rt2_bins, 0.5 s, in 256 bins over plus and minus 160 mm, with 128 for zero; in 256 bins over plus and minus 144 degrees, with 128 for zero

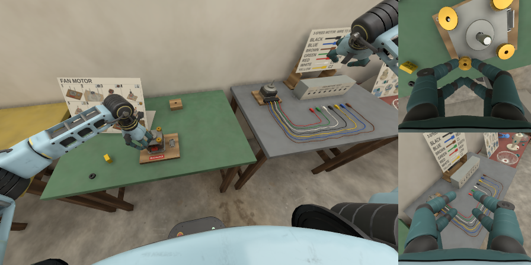R 523 -610 1239, 47 -67 -57, -82 -58 0, 28, tips 18 -22 131, 19 22 131, -19 22 131, -19 -23 131. L 484 182 939, -1 1 -100, -32 -95 -1, 17, tips 19 17 129, 19 -16 130, -19 -5 126, -19 4 126. Base. Camera 127 -15 1445, 60 -10 -79, -17 -99 0

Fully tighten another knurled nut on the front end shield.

0 128 128 128 128 128 128 191 128 128 128 128 128 128 128 128 128 128 128 128 129 130 127 128 128 121 249 128 128 128 129 128 128 128 128 128 128 128 128 128 128 128
